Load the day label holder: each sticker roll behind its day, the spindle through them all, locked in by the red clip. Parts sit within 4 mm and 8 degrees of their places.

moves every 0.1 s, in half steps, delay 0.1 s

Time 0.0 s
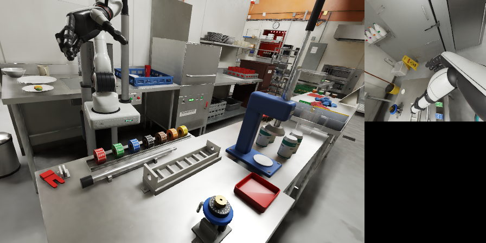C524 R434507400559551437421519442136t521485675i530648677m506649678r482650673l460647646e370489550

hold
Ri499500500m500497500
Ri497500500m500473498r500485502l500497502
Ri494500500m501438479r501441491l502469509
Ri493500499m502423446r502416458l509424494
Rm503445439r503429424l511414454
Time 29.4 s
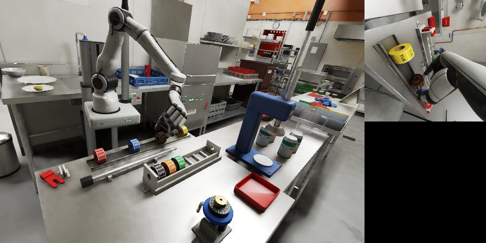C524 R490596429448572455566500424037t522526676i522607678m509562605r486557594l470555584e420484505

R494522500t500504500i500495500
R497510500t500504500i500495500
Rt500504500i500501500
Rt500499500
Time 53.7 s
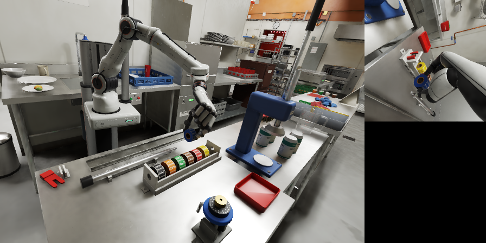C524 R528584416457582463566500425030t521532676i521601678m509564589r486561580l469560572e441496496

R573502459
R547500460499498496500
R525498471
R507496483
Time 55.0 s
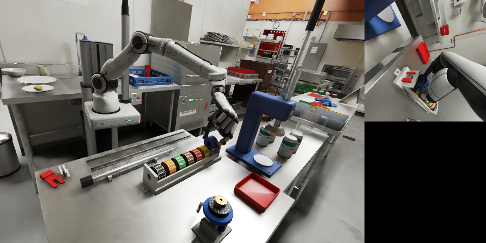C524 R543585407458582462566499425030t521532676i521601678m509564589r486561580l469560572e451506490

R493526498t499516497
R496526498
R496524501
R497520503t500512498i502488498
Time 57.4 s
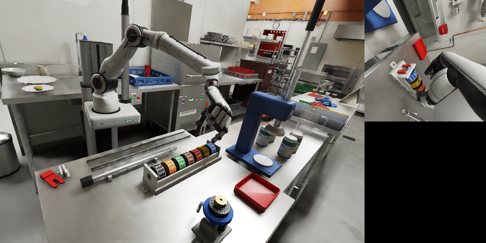C524 R536579407459583462566498425044t521521676i521612678m509562605r486557594l469555584e444499492

hold
Rt500496501i501506502m499500506
Rt500485502i505513502m498501528
Rt501478502i507527501m498530559
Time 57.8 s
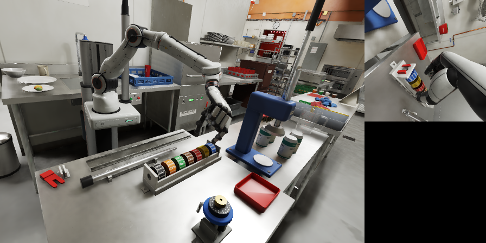C524 R536580407458582462566499425053t521516678i523618680m508561615r486557594l470555584e444499492

Rt500470498i508525499m500576563
Rt500477497i504520497m501574541
Ri506510497m502549511
Rm501523500
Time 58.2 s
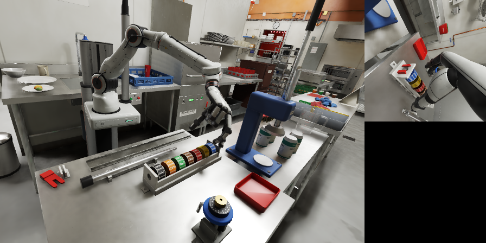C524 R536580407458582462566499425135t521486675i531646678m508637679r486557594l470555584e444499492

hold
hold
hold
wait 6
R483496504508498503500t500511502i500500499m500496500
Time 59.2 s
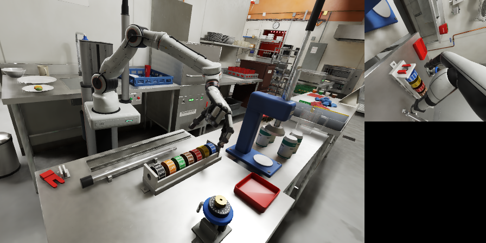C524 R536580407458582462566499425136t521484675i533643679m509649678r486557594l470555584e444499492

R467494507518494506500t500517502i500494499m500490500
R451490508528492505500t500517502i500493499m500489500
R444488511534492505500t500512500m500489500
R441488514536490506500t500511500i500494499m500489500
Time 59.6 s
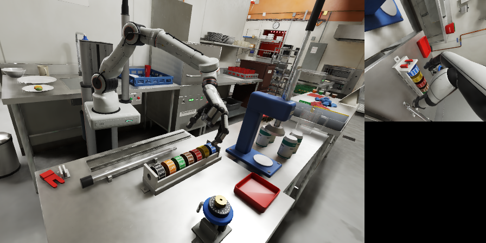C524 R530579409456585470569510428117t522500677i533636679m509640678r486557594l470555584e440497491

R444492514537488503500t500511500i500489500m500489500
R446492517536488498500t500512500i500489500m500488500
R450490519534488494500t500510500i500489500m500488500
R455490518535488488500t500508500i500489500m500488500
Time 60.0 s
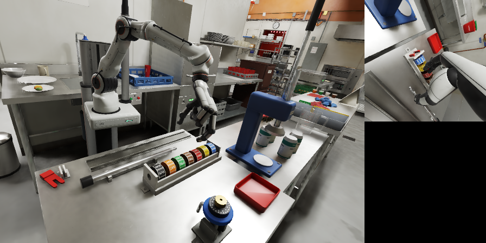C524 R517578414457590491576531442087t522515677i533624678m509624678r486557594l470555584e429491489

R459492514534488484500t500508500i500489500m500488500
R462496511530488477500t500508500i500488500m500488500
R467498507526490472500t500508500i500488500m500487500
R469500498521494469500t500509500i500488500m500487500
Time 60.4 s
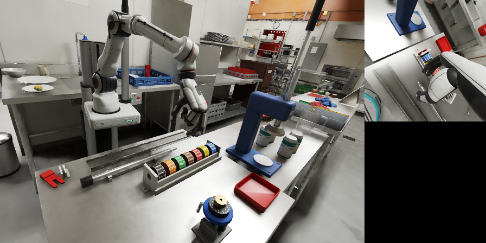C524 R509577417469595508585531458062t522525677i533609678m509608678r486557594l470555584e420487488

R471504485514498464500t500510500i500487500m500487500
R468506472507502462500t500510500i500494500m500494500
R465508462500506463500t500504500i500494500m500496500
R457514450493510464500t500504500
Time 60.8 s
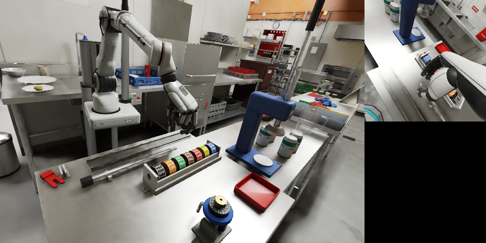C524 R505579413494599515592512462038t522537677i533596678m509595678r486557594l470555584e412485488

R449518441488516465500t500503499i500496499m500497499r500500499
R441518435485520471500t500502500i500499500m500499500r499500500
R430522431480524477500
R423522432480526483500
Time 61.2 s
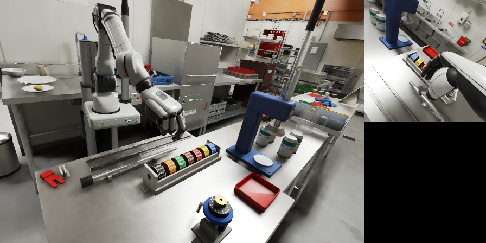C524 R495582399519598505587486452032t522539677i533593678m509593678r486557594l470555584e405483489

R415524436481528487500
R411524442482528494500r501500500
R409522449483526499500
R408522455484526500500
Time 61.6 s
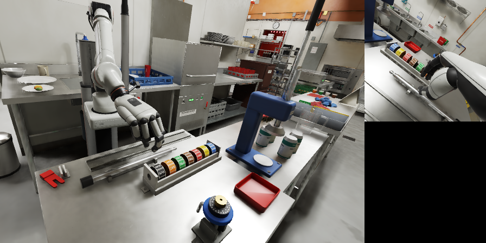C524 R478587384527596488574472439033t522539677i533593678m509593678r486557594l470555584e400482490

R411522461487526500500
R433516471490520501500
R457508481494512502500
R479504491495506504500
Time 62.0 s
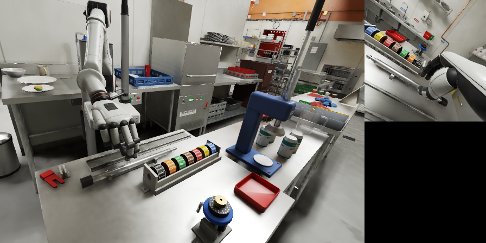C524 R461591375525594476563465430033t522539677i533593678m509593678r486557594l470555584e398482490

R492502499497504503500
hold
hold
hold
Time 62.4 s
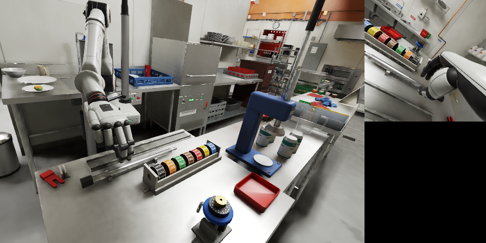C524 R459592374523594474561465429033t522539677i533593678m509593678r486557594l470555584e398482491

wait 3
R501498502
hold
hold
R498498501
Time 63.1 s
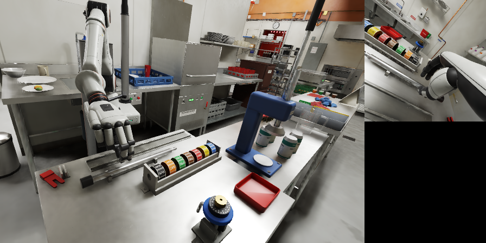C524 R460592374523594474561465429033t522539677i533593678m509593678r486557594l470555584e398482491

R500500500
R502510496
R505520490
R506530489
R505532493500498500500t500504500i500496500m500496500
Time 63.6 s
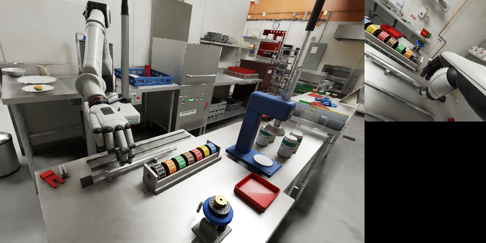C524 R461596372523594474562465429033t522539677i533593678m509593678r486557594l470555584e399483487

R502530496t500507500i500494500m500494500
R499524498i500494500m500494500
Rt500506500i500494500m500494500
R498502501t499506500i500494500m500494500
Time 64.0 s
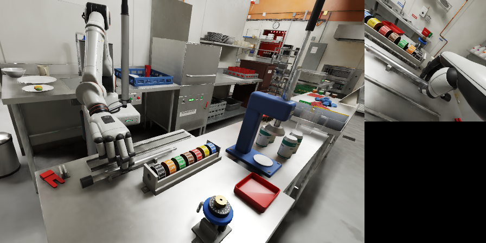C524 R461601372523594474562465430020t522546677i533587679m509587679r486557594l470555584e400485482

Rt499506499i500499499m500499499
Rt500506498i500496498m500496498
Rt502518494i499490497m500491496r499500496l500501497
Rt503527490i497484495m499485494l501500496
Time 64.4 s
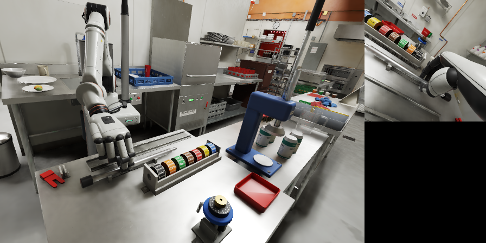C524 R461602372523594474562465430016t522549677i534585678m509585678r486557593l470555584e401485482

Rt503530488i497483494m499484493r500500496l501501496
R500496503t503531488i497483494r500500496l501501496
R498490501r500500496
R496482498502500499500r500501496l500501497
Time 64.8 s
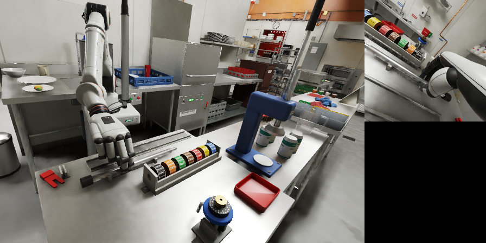C524 R461601372523594474562465430014t521549676i534584678m509584678r486557587l470557578e400485483

R490468495502500496500r500501496l500501497
R487458490503500495500
R472452477503500495500t504530488r500501496l500501497
R457456463505500496500
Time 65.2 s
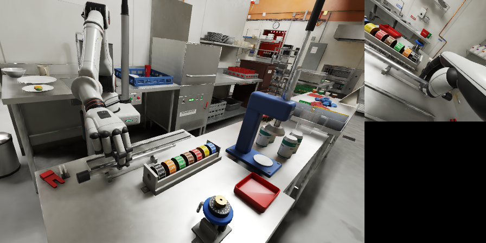C524 R458594369526594476561465429014t521549676i534584678m509584678r486558583l469558575e398484485

R443472449
R432492440m499484493r499502498l500501498
R427502434
R428500435499502498500
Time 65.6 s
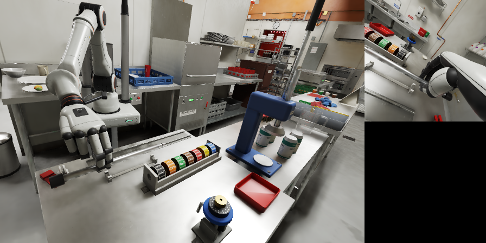C524 R446591358526594478561466429014t521549676i534584678m509584678r486559581l469559573e396485479

R427500434499502498500r500502499
R430500437
R438500434
R450500432
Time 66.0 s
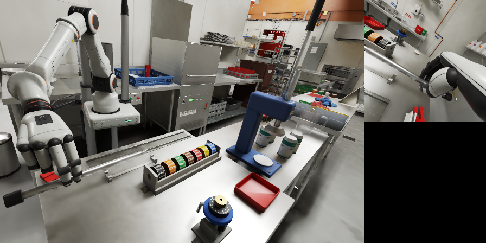C524 R430592341527594478561466428014t521549676i534584678m509584678r486561580l469559572e390493465

R471502433
R492504436
R512504440
R527502448
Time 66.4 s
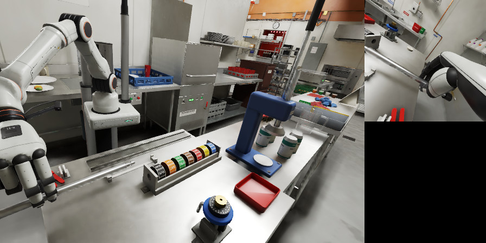C524 R427594326527594478561466428014t521549676i534584678m509584678r486561580l469559572e389502454

R536502456t505530489
R538502465
R533500471
R527496477
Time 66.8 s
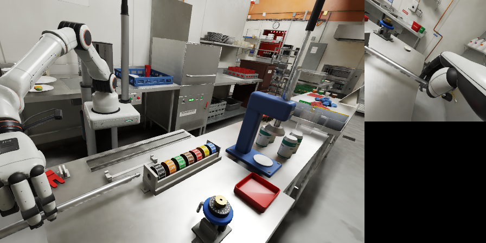C524 R434595317526594478561466428014t522549676i534584678m509584678r486561580l469559572e392508447

R519494486
R512494492
hold
R503494500
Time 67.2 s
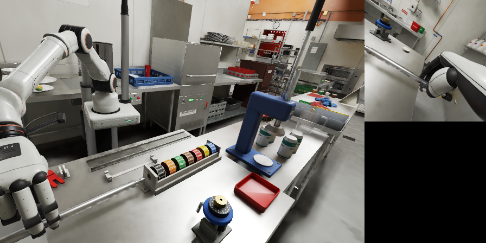C524 R437595314526594478561466428014t522549676i534584678m509584678r486561580l469559572e393510446

hold
hold
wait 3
R501496504
hold
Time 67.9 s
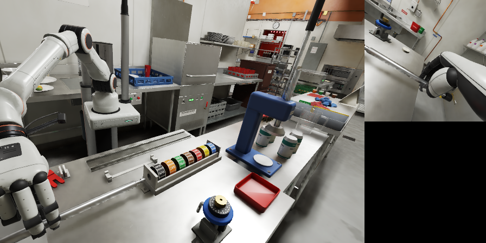C524 R437595314526594477561465428014t522549676i534584678m509584678r486561580l469559572e393510446

hold
hold
R504494505
R508496509500498500500
R513496512
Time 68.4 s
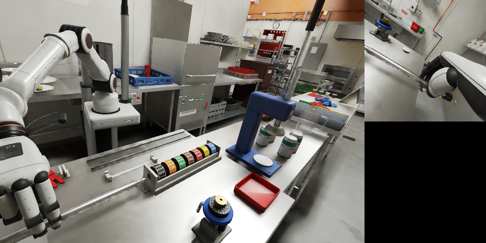C524 R437595314527594477561465428014t522549676i534584678m509584678r486561580l469559572e394510446

R515496514498498501500
R516496515
R516498518t505531488i496483493m499485493
R517498520
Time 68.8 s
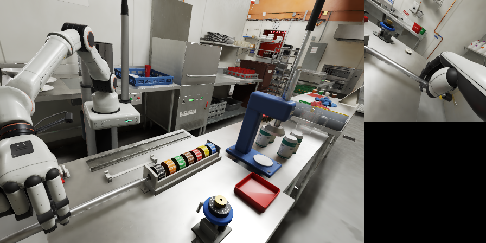C524 R441595318526594477562465429014t522549676i534584678m509584678r486561580l469559572e395508448

R517494517
R517494517
R518496518
R518496518
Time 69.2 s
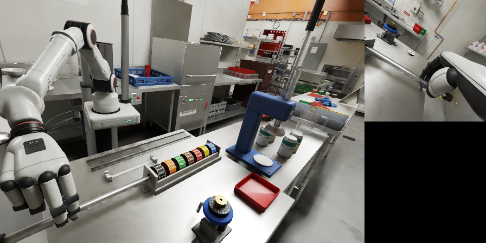C524 R445595321526594477562465429014t522549676i533584678m509584678r486561580l469559572e397505450

R518496518
R521496521
R528496526
R536496532
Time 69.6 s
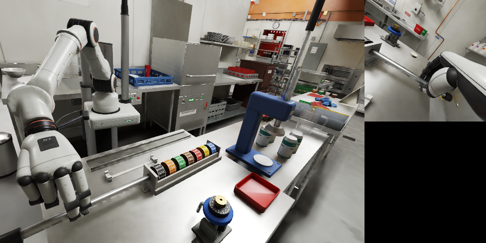C524 R450595325526594477562465430014t521549676i533584678m509584678r486561580l469559572e399503453

R541496539
R545496543
R544496542
R545496543
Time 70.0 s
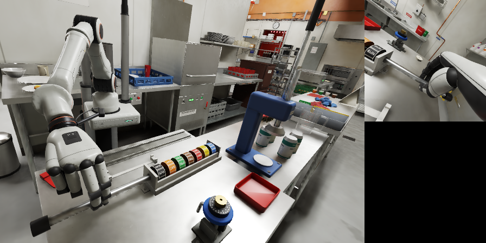C524 R460595334526594476562465430014t521549676i533584678m509584678r486561580l469559572e402498458

R545496543
R547496542
R545498540
R544496542
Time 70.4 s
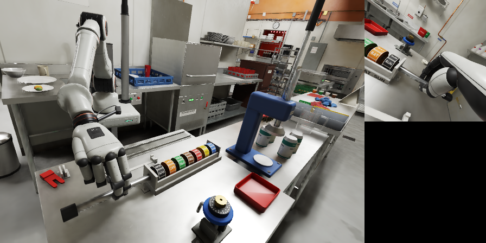C524 R470595342526594476562465429014t521549676i533584678m509584678r486561580l469559572e405495464

R544496542
R541496539
R533498532
R522498523
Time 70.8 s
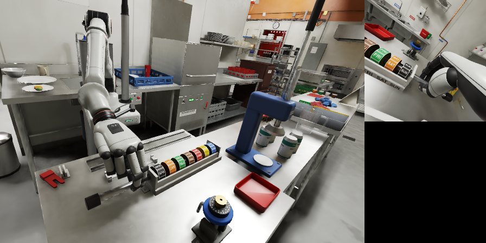C524 R479595351526594476562465429014t522549676i533584678m509584678r486561580l469559572e408493468

R513496515
R507498508
R503496503
hold
